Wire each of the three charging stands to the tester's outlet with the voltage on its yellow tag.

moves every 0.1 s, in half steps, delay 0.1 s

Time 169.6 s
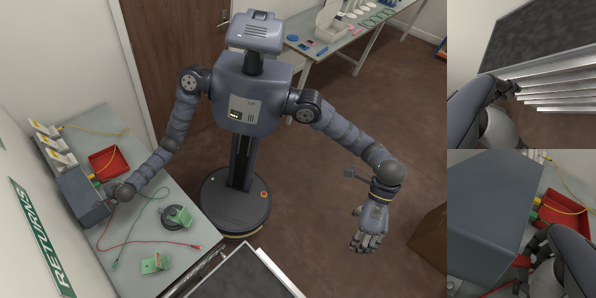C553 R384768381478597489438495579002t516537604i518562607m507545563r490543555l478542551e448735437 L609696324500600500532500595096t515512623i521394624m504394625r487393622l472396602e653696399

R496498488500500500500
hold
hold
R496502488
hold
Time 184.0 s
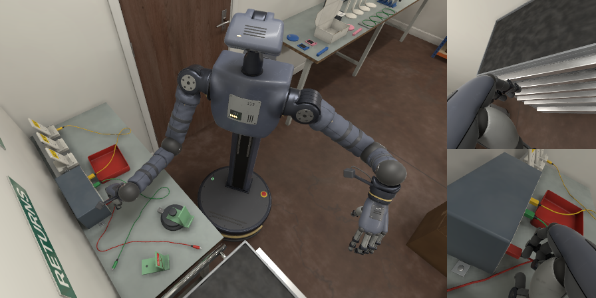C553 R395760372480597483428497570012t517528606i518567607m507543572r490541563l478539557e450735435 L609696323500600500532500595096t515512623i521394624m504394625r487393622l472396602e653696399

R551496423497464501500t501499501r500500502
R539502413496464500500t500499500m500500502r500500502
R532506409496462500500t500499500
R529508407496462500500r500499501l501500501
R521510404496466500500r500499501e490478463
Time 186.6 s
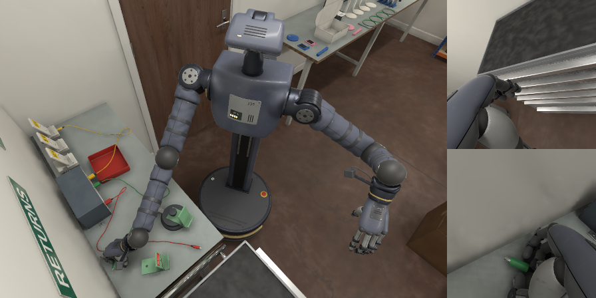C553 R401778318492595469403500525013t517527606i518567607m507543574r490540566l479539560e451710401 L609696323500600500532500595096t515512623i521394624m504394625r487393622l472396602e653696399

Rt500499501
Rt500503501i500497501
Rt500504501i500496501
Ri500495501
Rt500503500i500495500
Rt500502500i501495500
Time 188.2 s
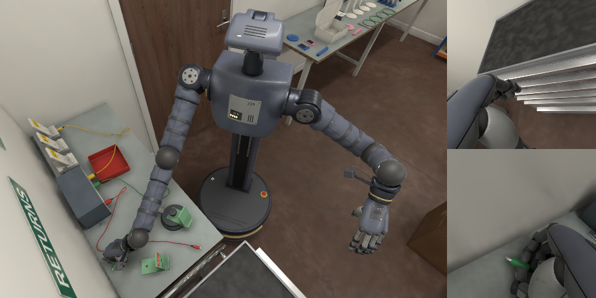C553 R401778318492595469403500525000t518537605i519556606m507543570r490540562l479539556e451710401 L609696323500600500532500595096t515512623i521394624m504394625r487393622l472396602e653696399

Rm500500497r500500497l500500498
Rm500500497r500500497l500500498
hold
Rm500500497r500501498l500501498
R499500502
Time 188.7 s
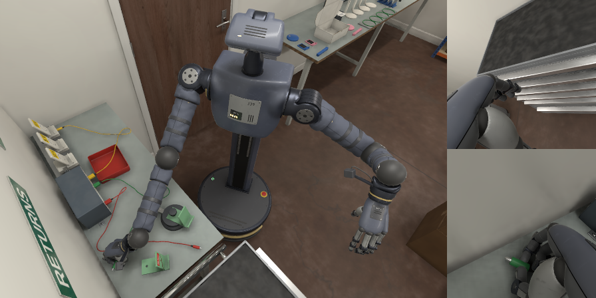C553 R401778318492595469403500525000t518537605i519556607m507543566r490540558l479540553e451710401 L609696323500600500532500595096t515512623i521394624m504394625r487393622l472396602e653696399

R499496502
R499490502t504525481i506474479m500501498r499501499l500501499
R501484503t503522485i505477483m500501498r499501498l500501498
R502478508t502518488i504480486m500501497r500501497
R505472515t502515492i503483490m500501498r500501498l500501498
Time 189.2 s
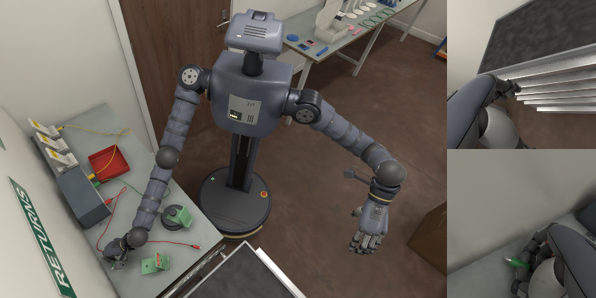C553 R401774319492595470403500525000t518536605i519556607m507545562r490542555l478542550e451713404 L609696323500600500532500595096t515512623i521394624m504394625r487393622l472396602e653696399

R508464529500502500500t502512493i503486491m500501499r500501499
R511456545500504500500t502514492i503484490r499502500l500501500
R517454566500506500500t503518489i504482488m500500501l500500501e492554564
R522456581502510501500t503521486i505480485r500501501e480546573
R527462588503512499500t503523484i505477483m500500501e480540573
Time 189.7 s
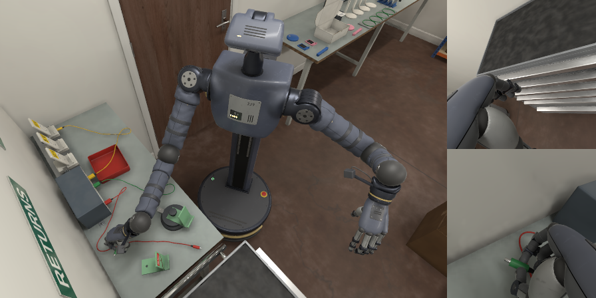C553 R405764333491595470405500530000t518536606i519555607m507545562r490544555l478542550e448726419 L609696323500600500532500595096t515512623i521394624m504394625r487393622l472396602e653696399

R529466592501512498500t504526481i506475479e491538570
R530468595501512498500t505528479i507474477e510540566
R527468595503514499500
R523470595503516499500
R514472597500514500500
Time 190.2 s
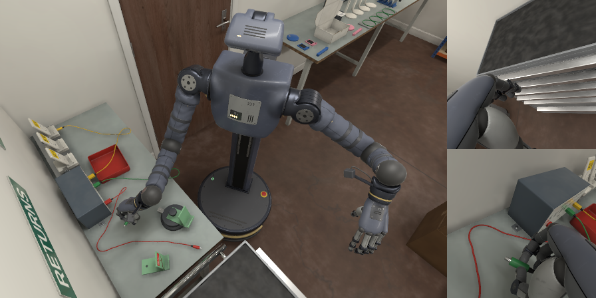C553 R412754358488595472409500541000t518536605i519556607m507545562r490544556l478542550e449736437 L609696323500600500532500595096t515512623i521394624m504394625r487393622l472396602e653696399

R497478598500514500500e523524560
R477484599503516499500e529522554
R463490595503516499500e515516555
R452494590502514501500e515514550
R448498590502514501500t504526480i507474478e511510550
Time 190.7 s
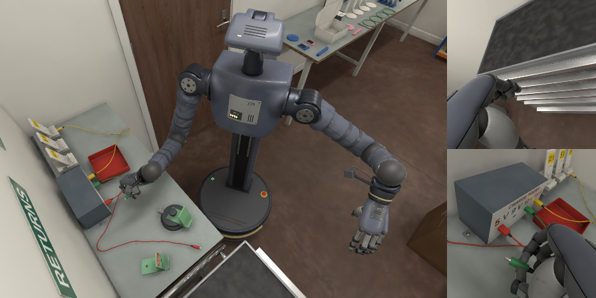C553 R405750384484595474415500553000t518536605i519556607m507545562r490544556l478542550e454741453 L609697323500600500532500595096t515512623i521394624m504394625r487393622l472396602e653696399

R449498591501514498500t503523484i506477482e509508549
R449496591501514498500t502521486i505478484e514506542
R450496589502512501500t502517489i504482487m500500499r500500499e511504542
R450498589502512501500t502519488i504481486e500500548
R448498590502514501500e492496550
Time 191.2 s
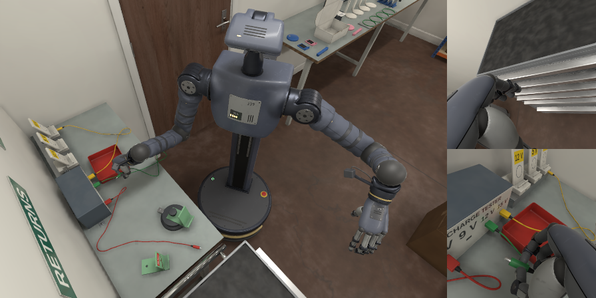C553 R390749412482596477423501563000t518536606i519555608m507545561r490543555l478542550e456742466 L609696323500600500532500595096t515512623i521394624m504394625r487393622l472396602e653696399

R444502588500514500500t501515491i503484489e490494548
R442508584500512500500t501513493i502486491m500500501e490494546
R438518579502510501500i503486491e490492541
R434524574502508501500e491490537
R432528573500508500500t503515491i503485489r500500501e488490533
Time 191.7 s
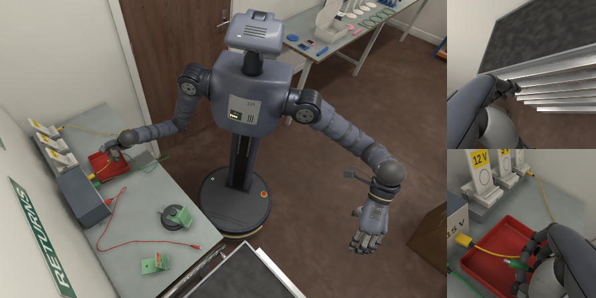C553 R373754433480596479429501571000t517535606i519555608m507545562r490543555l478542550e453740478 L609696323500600500532500595096t515512623i521394624m504394625r487393622l472396602e653696399

R432528573500508500500t503519489i504482487e486490529
R432528570502508501500t504521486i505480484e484488525
R434528567502508501500t504524484i506478482e482488521
R439526558500506500500t504526481i506476479e480488516
R446526548500504500500t505529479i507474477e479490510
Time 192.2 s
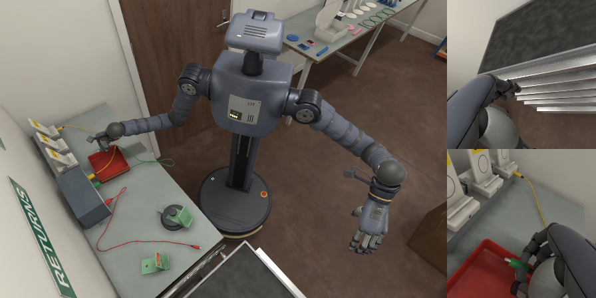C553 R357761450479596480434501575000t518536605i519555607m507545562r490543556l478542551e448737484 L609696323500600500532500595096t515512623i521394624m504394625r487393622l472396602e653696399

R449524532502504501500e476490501
R453524518502504501500t504528479e474492493
R463520502i507473476
R474516493
R485508493t504526481i507474478
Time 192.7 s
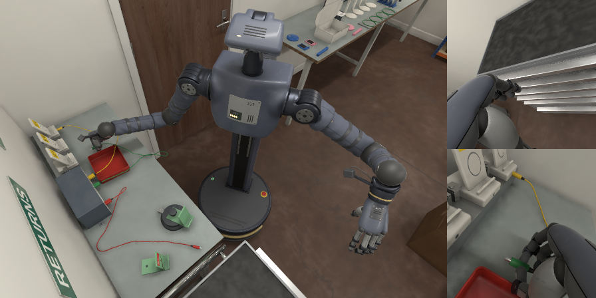C553 R345767454479596482435500576000t518537605i519556608m507545562r490543556l478542551e442735482 L609696323500600500532500595096t515512623i521394624m504394625r487393622l472396602e653696399

Rt504522484i506477481m500500499r499500499l500500499
Rt503519488i505480485m500501498r499501498l500501498
Rt502515491i504483489
R498500499t501512493i503486491l501500500
R489500491t501513493m500499501
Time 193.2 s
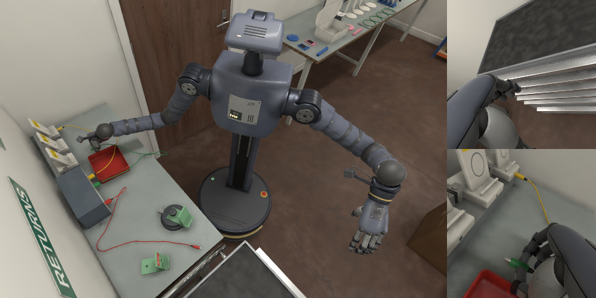C553 R345767453478596482435500576000t518535606i519555608m507546560r489544554l477543549e442735482 L609696323500600500532500595096t515512623i521394624m504394625r487393622l472396602e653696399

R477500481501500498500r500500501l501499501
R466500471502498497500
R461500468502498497500
R464500470502498497500
R469498473
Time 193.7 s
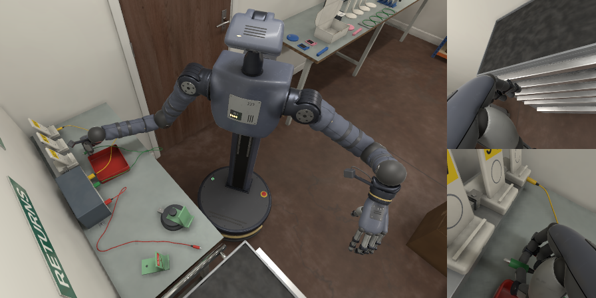C553 R336767446481597483434501576000t518535606i519555608m507545561r490544555l478542550e433732474 L609696323500600500532500595096t515512623i521394624m504394625r487393622l472396602e653696399

R475498479503500499500
R483500486503500499500
R492500495
hold
hold
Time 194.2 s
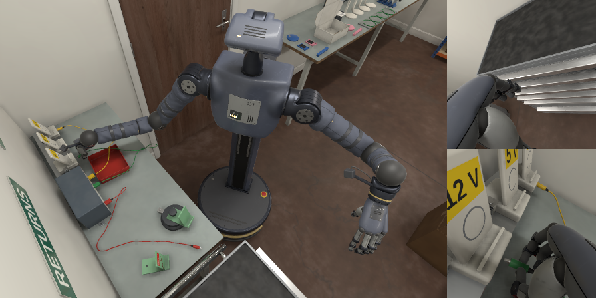C553 R332767443482597484434500575000t518535606i519555608m507545561r490544555l478542550e429730470 L609696323500600500532500595096t515512623i521394624m504394625r487393622l472396602e653696399

hold
hold
R497500498499504502500
R495500497499506502500
R494500494498506499500
R494498494500504500500
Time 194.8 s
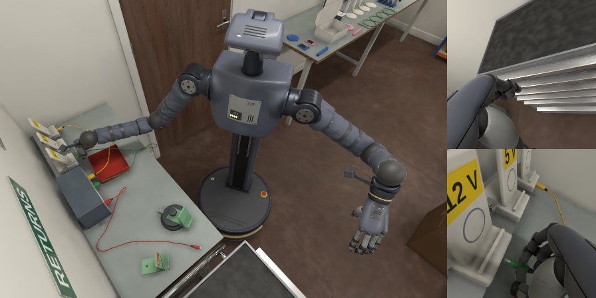C553 R332767443481597484436500577000t518535606i519555608m507545561r490544555l478542550e428729469 L609696323500600500532500595096t515512623i521394624m504394625r487393622l472396602e653696399

R496498495500502500500
R495500497500502500500
R495500497t503517490i504484488m500500501r500499500l500500501
Rt503520488i504481486
Rt504523485i505479483
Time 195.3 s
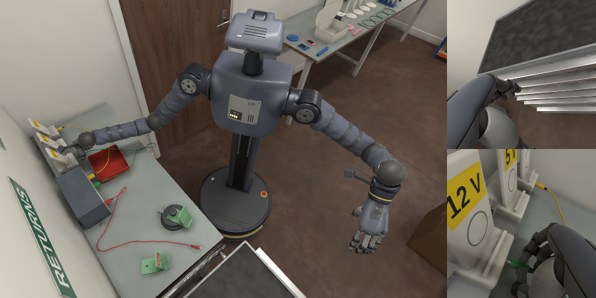C553 R331767442481597485438500579000t517535606i519555608m507545562r490543556l478542550e427729468 L609696323500600500532500595096t515512623i521394624m504394625r487393622l472396602e653696399

Rt505525483i506477481
Rt506529478i507474476
R495498497499502502500
R493498496t505530478i507473476
R492498495500502500500t506529478
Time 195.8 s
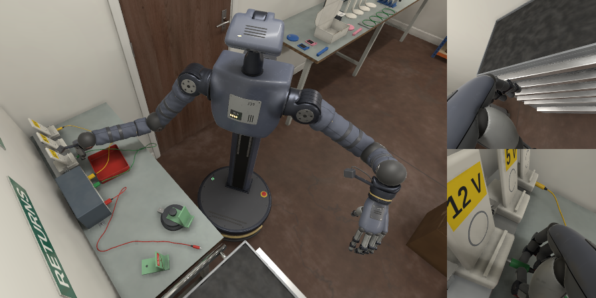C553 R331767442480597485439500579000t517536606i519556608m507545562r490543556l478542551e427729467 L609696323500600500532500595096t515512623i521394624m504394625r487393622l472396602e653696399

R492500495500502500500
hold
hold
hold
R490498494500502500500
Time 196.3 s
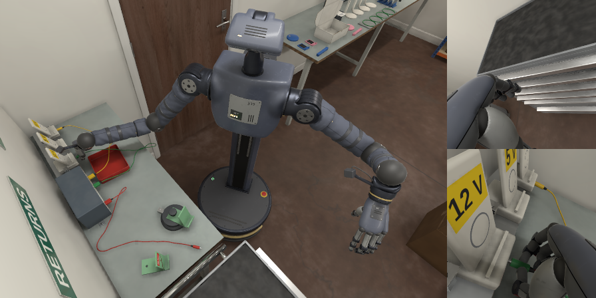C553 R331767442480597485440500580000t516537606i519556608m507545562r490543556l478542551e427729466 L609696323500600500532500595096t515512623i521394624m504394625r487393622l472396602e653696399

R488498492
R488498492
Ri508472475
hold
hold
R488498492498502499500
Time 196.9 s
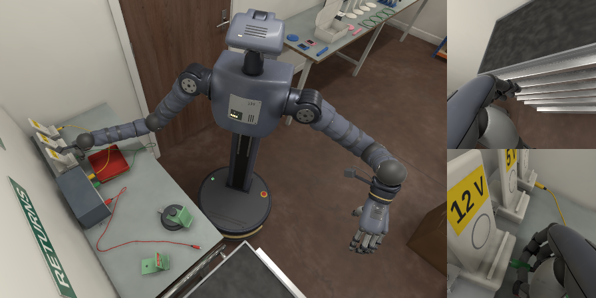C553 R330767441480597485440500580000t516537606i519556608m507545562r490543556l478542551e426728466 L609696323500600500532500595096t515512623i521394624m504394625r487393622l472396602e653696399

R485498490
R488498490499502502500
hold
R492498495
hold
hold
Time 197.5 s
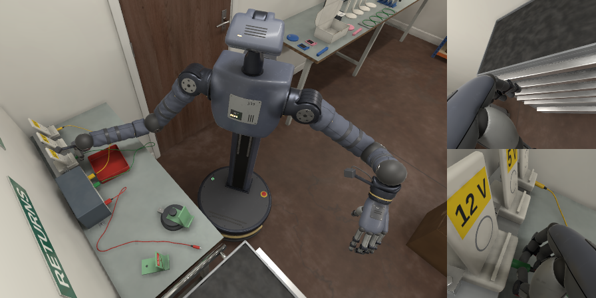C553 R330767441480597485442501581000t516537606i519556608m507545562r490543556l478542551e426728464 L609696323500600500532500595096t515512623i521394624m504394625r487393622l472396602e653696399

R493498496500496500500
R497498498500492500500
R497498501500492500500
R501498503500492500500
hold
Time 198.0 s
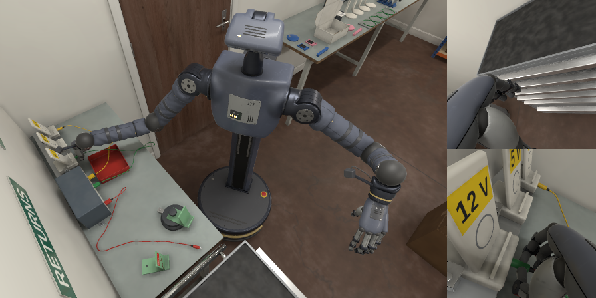C553 R330767441481597484437500578000t517537606i519556608m507545562r490543556l478542551e427728467 L609696323500600500532500595096t515512623i521394624m504394625r487393622l472396602e653696399

R502500501
Rt506525482i507474479r500501499
Rt505522485i506477482m500501498r500501498l500501499
Rt504518489i505480486l500501498 L500500500
Rt503514492i504484489l500501499
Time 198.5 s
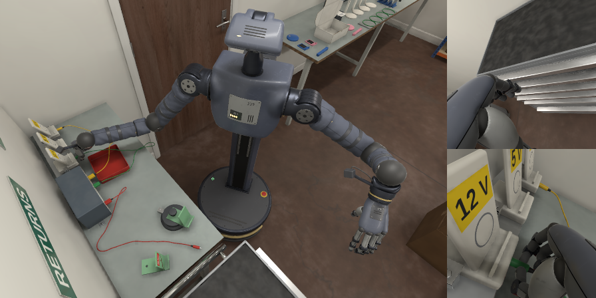C553 R330767441481597484437501578000t518536606i519556608m507546561r490544554l477543549e427729467 L609696323500600500532500595096t515512623i521394624m504394625r487393622l472396602e653696399

Rt503514493i504484490m500500501l501500500
Rm500499501r500500501l501499501
Rt501508497i502492496
Rt500501500i500499500m500500499r500500499l499500500
Rt500499500i500501500r500500499
Rt500498499i499503499l500501499
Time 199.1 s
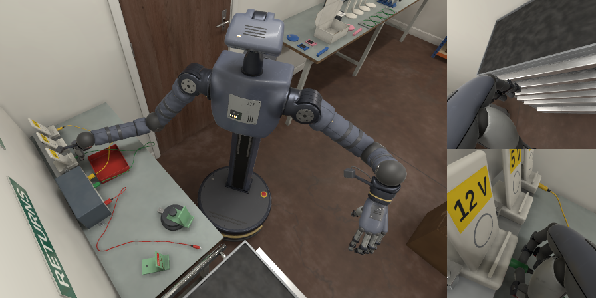C553 R330767441481597484437501578003t518534607i519557609m507546561r490544554l476543549e427729467 L609696323500600500532500595096t515512623i521394624m504394625r487393622l472396602e653696399

Rt500497500i499503499
Rt500492499i499509499m500499503r500499502l501499502
R502496501t499491501i499509500m500499505r500498506l502497504
R503488502t499496500m500497508r500496506l501498505e498498511
R505480503m500498508r500498507l501499505
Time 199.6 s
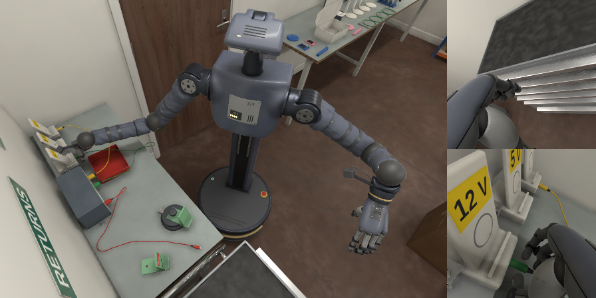C553 R331765441481597484437500578015t517525607i517567608m507543567r490540560l478541553e427728468 L609696323500600500532500595096t515512623i521394624m504394625r487393622l472396602e653696399

R506472502m500499507r500499503l500499503
R515466498500496500500m499501505r500500502l501498503
R529458492500492500500r500500502l501498503
R549458479500486500500m500500502
R568464465501478498500m500500501r500500502
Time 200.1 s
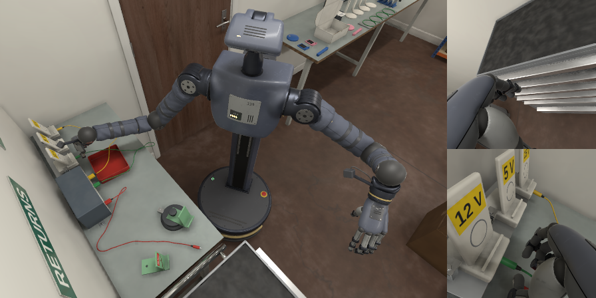C553 R339755438482597483431500572014t517526606i517568608m506543574r490540564l479538558e430730471 L609696323500600500532500595096t515512623i521394624m504394625r487393622l472396602e653696399

R582472453501472498500r500500502l500500501
R587478446501470498500e536518521
R589480445501470498500l500501501e532514520
R590480444501470498500e531514515
R589482443501466498500e527512510
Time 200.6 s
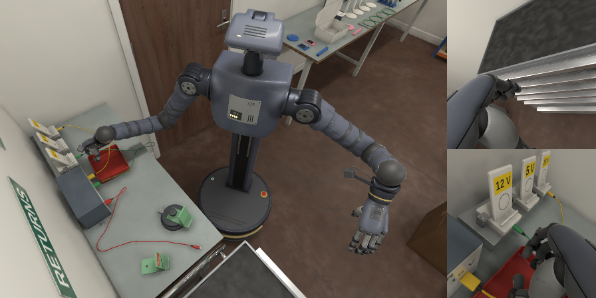C553 R361749425487597480415500553014t517526606i517568608m506543574r490540566l479539559e439735476 L609696323500600500532500595096t515512623i521394624m504394625r487393622l472396602e653696399

R586484436502464497500e520510506
R582486431501462498500e513506501
R579490427503458499500
R576494425503454499500
R575492422501454498500
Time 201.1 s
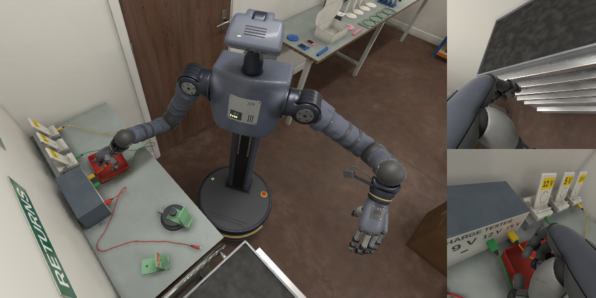C553 R383746407496598479402499518014t517526606i517568608m506543574r490540566l479539559e443737476 L609696323500600500532500595096t515512623i521394624m504394625r487393622l472396602e653696399

R575492422501456498500
R575492422503456499500e490498482
R574492424502454501500e487496480
R574490424500454500500e488498471
R575492422501456498500e490498463
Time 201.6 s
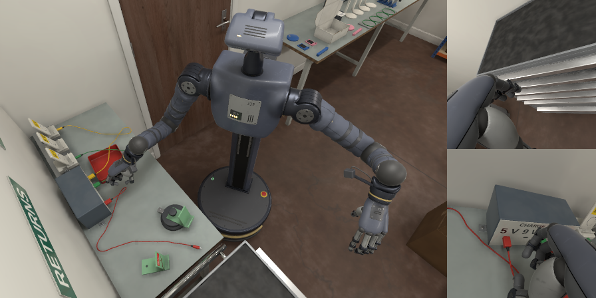C553 R405744386504598481403499476014t517526606i517568608m506543574r490540566l479539559e441737470 L609696323500600500532500595096t515512623i521394624m504394625r487393622l472396602e653696399

R575492422503456499500e490498456
R575492422503454499500
R575492422503454499500
R577494423500456500500
R579496427500458500500
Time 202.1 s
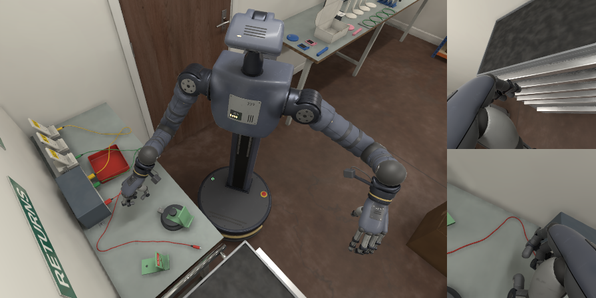C553 R428742363510599488424500435014t517526606i517568608m506543574r490540566l479539559e439736456 L609696323500600500532500595096t515512623i521394624m504394625r487393622l472396602e653696399

R585500433500460500500
R587504437500462500500
R590508441502464501500
R591508442502464501500
R591508442499464502500
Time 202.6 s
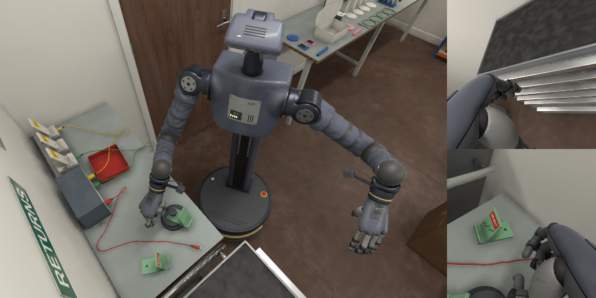C553 R450743348512599493449501414014t517526606i517568608m506543574r490540566l479539559e444735442 L609696323500600500532500595096t515512623i521394624m504394625r487393622l472396602e653696399

R591510442499464502500
R587520446500466500500
R578536455500472500500
R563554469500480500500e517502487
R540564485498490499500e497500505
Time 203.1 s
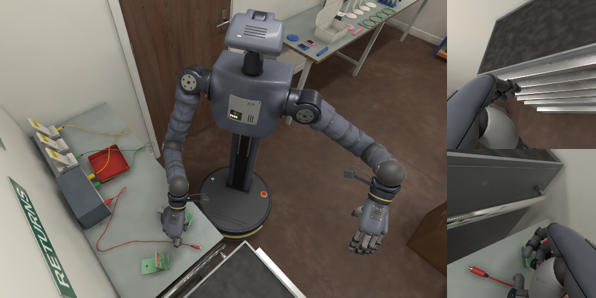C553 R473753335512599498476501403014t517526606i517568608m506543574r490540566l479539559e451734432 L609697323500600500532500595096t515512623i521394624m504394625r487393622l472396602e653696399

R521566497e489500514
R511562502498500499500e496506517
R508550503
R508538503500500500500
R506524502
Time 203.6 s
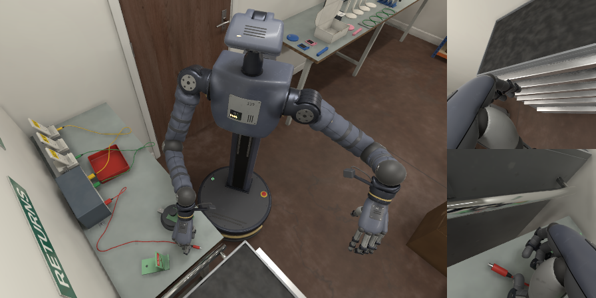C553 R476766335513599497476500403014t517526606i517568608m506543574r490540566l479539559e450735435 L609696323500600500532500595096t515512623i521394624m504394625r487393622l472396602e653696399

hold
hold
hold
R500500500
R500504500
R506518499
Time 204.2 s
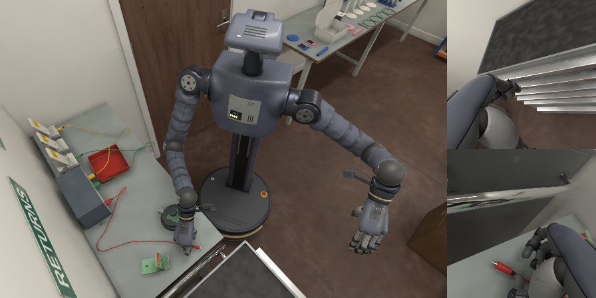C553 R477767335513599497476500403014t517526606i517568608m506543574r490540566l479539559e451736435 L609696323500600500532500595096t515512623i521394624m504394625r487393622l472396602e653696399

R509532496
R511540498
R508540498e497500501
R503534499e486494500
R498524499e486494500
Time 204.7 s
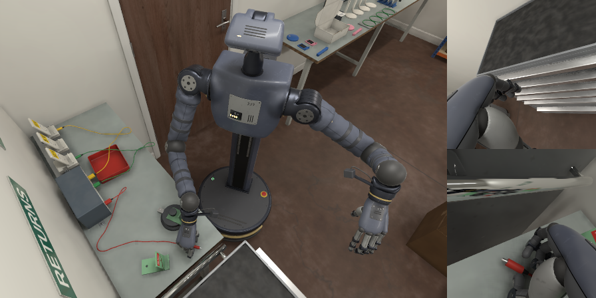C553 R479777334513599497476500403014t517526606i517568608m506543574r490540566l479539559e451736435 L609696323500600500532500595096t515512623i521394624m504394625r487393622l472396602e653696399

Re493496500
R499506502
Ri500499500
hold
Rt500504500i500496500
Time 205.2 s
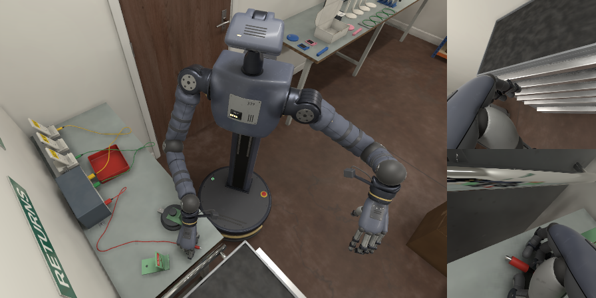C553 R479778334513599497476500403014t517527606i517567607m506543574r490540566l479539559e450735435 L609696323500600500532500595096t515512623i521394624m504394625r487393622l472396602e653696399

Rt500505500i500495500
hold
Ri500496501
Ri500496501
Rt500501501i500496501
Rt500502500i500495500
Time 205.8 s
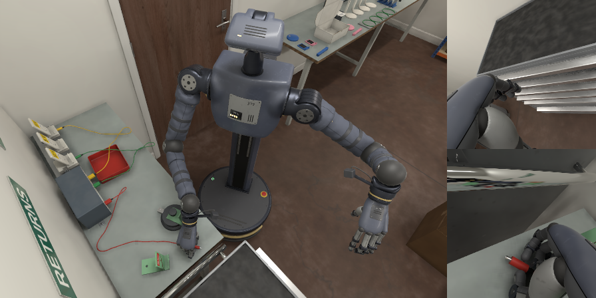C553 R479778334513599497476500403005t517532606i518561608m506543574r490540566l479539559e450735435 L609696323500600500532500595096t515512623i521394624m504394625r487393622l472396602e653696399

Rt500503500i500495500
Rt500504500i500495500
Rt501504498i501496498
Rt502516491i503485490m500500498r500501498l500500498
Rt504526482i506477481m500500497r500500497
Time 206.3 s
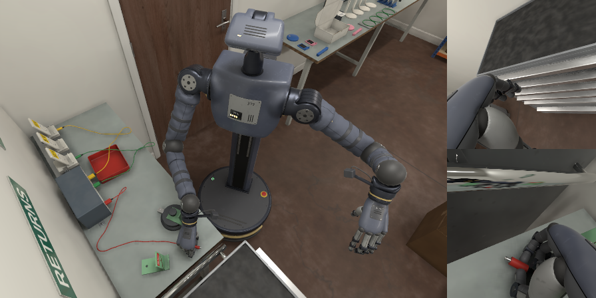C553 R479778334513599497476500403001t517534606i519557607m506543574r490540566l479539559e450735435 L609696323500600500532500595096t515512623i521394624m504394625r487393622l472396602e653696399

Rt504528480i506475479m500500497l501500497
Rt505528480i506474479m500500497r500500497
Rt505527481m500500497r500500497l501501498
Rm500500497l501501498
Rm500500497r500500497l500500498
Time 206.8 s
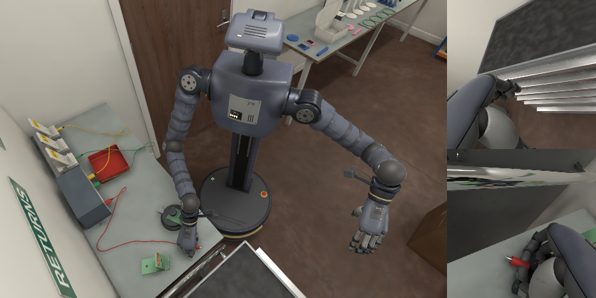C553 R479778334513599497476500403000t517537604i519556607m506543569r490540561l479540556e450735435 L609696323500600500532500595096t515512623i521394624m504394625r487393622l472396602e653696399

Rm500500497l500500498
hold
R499500502i507473478m500500497r500501498l500501498
R499496502
R498490499t505525482i507474479m500501498r500501498l500501498
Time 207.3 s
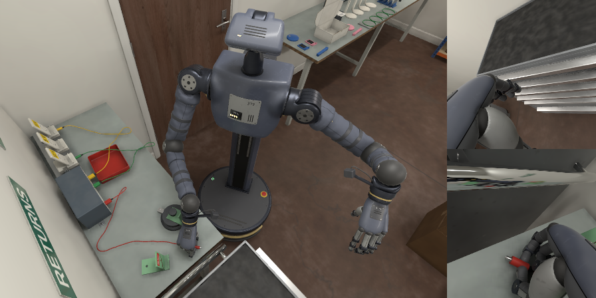C553 R479778334513599497476500403000t517538605i519557607m506544565r490541558l479540553e450735435 L609696323500600500532500595096t515512623i521394624m504394625r487393622l472396602e653696399

R498482499t504521486i506477483m500501498r500501498l500501498
R498472499t503518489i504480486m500501497r500501497
R497464501t503514493i504483490l500501498
R493450500t502511494i503486491m500501499r499501499
R485438502r499502500l500501500
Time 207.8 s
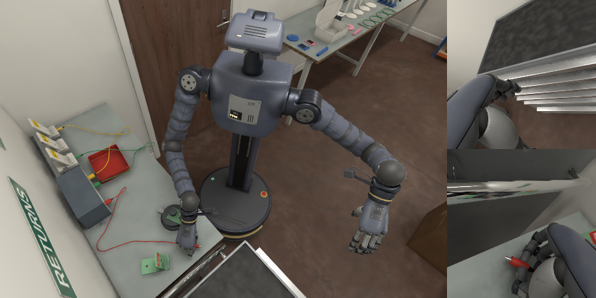C553 R478771334513599497476500403000t517537605i519556608m506545561r491542555l478542550e449734434 L609696323500600500532500595096t515512623i521394624m504394625r487393622l472396602e653696399

R466426502500502500500
R449422506500504500500
R433430512500506500500m500500501l500499501
R423438517500508500500
R416450527500512500500
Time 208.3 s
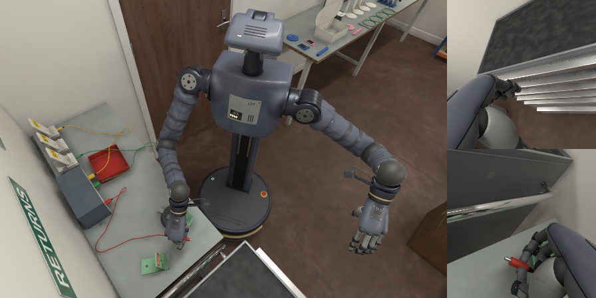C553 R465752336512599496472500404000t517536605i519556607m506545562r490543555l478542550e439730434 L609696323500600500532500595096t515512623i521394624m504394625r487393622l472396602e653696399

R415462541501518498500e451486535
R418476554501524498500
R420488563500526500500
R424496568500528500500t502514492i503485490l501500500
R424498570500528500500t503516491i504483489
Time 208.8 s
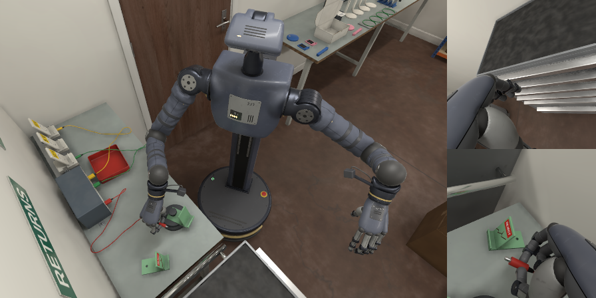C553 R443745349512599493454500411000t517536605i519556607m506545562r490543555l478542551e429728448 L609696323500600500532500595096t515512623i521394624m504394625r487393622l472396602e653696399

R424498570500528500500t503519489i504481486
R424498570500530500500t504521487i505479484
R426498571502532501500t504523485i505478482
R429498574502532501500t504525483i506476480
R436500578500536500500t505527480i507474477
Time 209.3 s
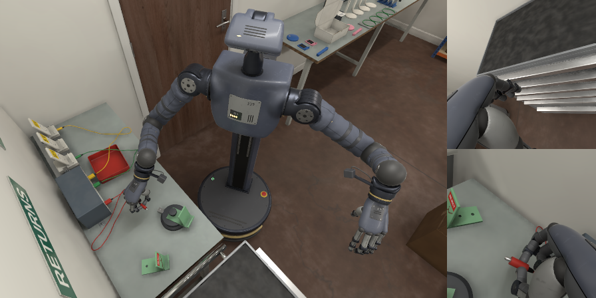C553 R421744370510599490429500430000t517536605i519556607m506545562r490543555l478542551e424726468 L609696323500600500532500595096t515512623i521394624m504394625r487393622l472396602e653696399

R442502584500540500500
R447502587500542500500
R446502589500542500500
R447502587500542500500
R449502588500544500500e520494558
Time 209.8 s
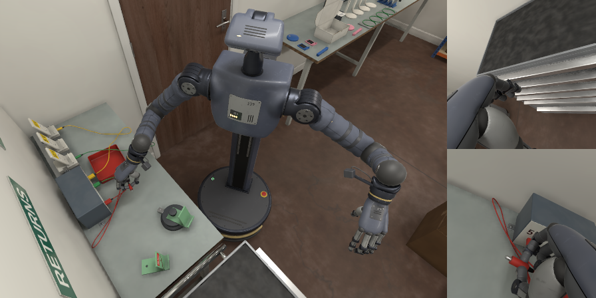C553 R407744391506599486409500458000t518537605i519556607m506545562r490543555l478542551e427725486 L609696323500600500532500595096t515512623i521394624m504394625r487393622l472396602e653696399

R449502588500544500500
R446504589500544500500
R447504587500544500500
R449504588503544499500
R447504587501542498500
